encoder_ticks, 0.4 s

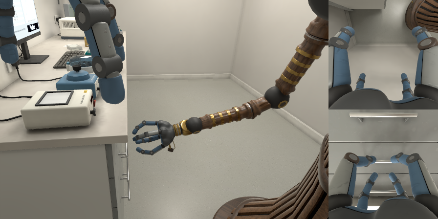R joints 44 16 -92 76 -19 1 -10, 679 168 49, 68 69 -22, -39 61 69, 61, tips 0 -41 179, 42 0 179, 0 40 179, -39 0 179. L joints 1 106 78 115 -109 -93 -28, 353 671 567, 0 0 -100, 0 -100 0, 195, tips 0 110 179, 110 0 179, 0 -110 179, -110 0 179. Torso joints 322. Camera 94 798 640, 51 -74 -45, -81 -58 3
2543,2230,1001,2913,1828,2065,1940,61,0,-41,179,42,0,179,0,40,179,-39,0,179,2057,3254,2940,3356,805,985,1730,195,0,110,179,110,0,179,0,-110,179,-110,0,179,322

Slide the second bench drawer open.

2320,2227,1229,2829,1831,2089,1923,45,0,-33,179,34,0,179,0,30,179,-30,0,179,2057,3254,2940,3356,804,985,1730,195,0,110,179,110,0,179,0,-110,179,-110,0,179,322
